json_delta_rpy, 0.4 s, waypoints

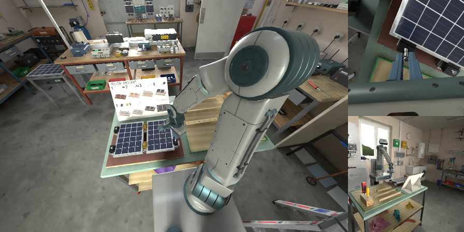R 347 70 148, -1 3 -100, 87 50 0, 9. Base. Camera 0 137 738, 64 -11 -76, -17 -99 0

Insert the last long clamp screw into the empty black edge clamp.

{"arm": {"position": {"x": 0.3, "y": 0.5, "z": -30.9}, "rotation": {"roll": -0.1, "pitch": 0.0, "yaw": 0.0}, "grip": 0.00}, "base": {"forward": 0.1, "left": 0.0, "turn_left": 0.0}}
